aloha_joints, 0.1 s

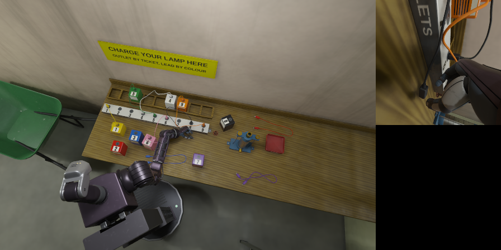R joints 1 -1 42 95 -52 -63 1, 261 -505 35, -58 -48 -66, 64 -77 0, 16, tips 13 19 105, 13 60 105, 5 36 62, -8 34 55, -18 33 50. Torso joints 813. Base. Camera -154 -293 1387, 34 -16 -93, -46 -89 -1
[0.026, -0.016, 0.728, 1.664, -0.900, -1.107, 0.024, 0.20, 0.013, 0.019, 0.105, 0.013, 0.060, 0.105, 0.005, 0.036, 0.062, -0.008, 0.034, 0.055, -0.018, 0.033, 0.050, 0.813, 0.000, 0.000, 0.000]

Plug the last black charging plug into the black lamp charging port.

[-0.031, 0.019, 0.721, 1.685, -0.734, -1.096, 0.050, 0.20, 0.013, 0.019, 0.105, 0.013, 0.060, 0.105, 0.005, 0.037, 0.062, -0.008, 0.033, 0.055, -0.017, 0.033, 0.049, 0.813, 0.000, 0.000, 0.000]
